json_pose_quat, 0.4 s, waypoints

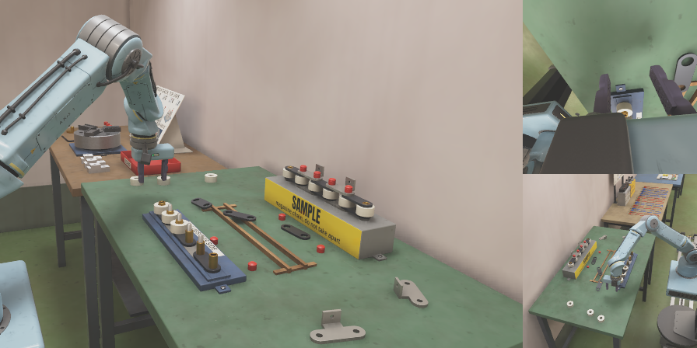R 490 399 78, 0 9 -100, 100 -1 0, 51. Base. Camera 133 -800 454, 50 82 -28, 86 -50 5
{"arm": {"position": [0.490, 0.399, 0.078], "rotation": [0.031, -0.711, -0.702, -0.030], "gripper": 0.051}, "base": [0.000, 0.000, 0.000]}

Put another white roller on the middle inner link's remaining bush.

{"arm": {"position": [0.504, 0.559, 0.062], "rotation": [0.052, -0.709, -0.701, -0.051]}}
